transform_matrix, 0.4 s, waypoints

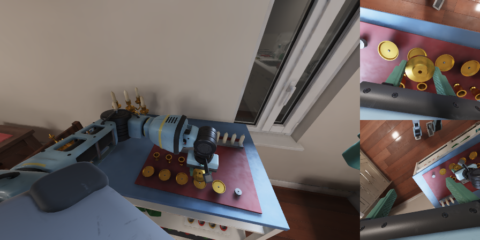R 335 -147 480, 0 0 -100, 0 100 0, 110. L 443 109 101, 1 0 -100, -30 95 0, 58. Base. Head 30 36. Camera 163 44 590, 70 40 -59, 50 -87 0
right matrix: -1.000 0.002 0.004 0.335 0.002 1.000 0.003 -0.147 -0.004 0.003 -1.000 0.480; gripper: 0.110
left matrix: -0.954 -0.300 0.013 0.443 -0.300 0.954 0.003 0.109 -0.013 -0.001 -1.000 0.101; gripper: 0.058
base: 0.000 0.000 0.000
head: 0.525 0.635

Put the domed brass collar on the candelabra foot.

right matrix: -1.000 0.002 0.003 0.335 0.002 1.000 0.002 -0.147 -0.003 0.002 -1.000 0.480
left matrix: -0.996 -0.093 0.004 0.395 -0.093 0.996 0.008 0.247 -0.005 0.008 -1.000 0.134; gripper: 0.048
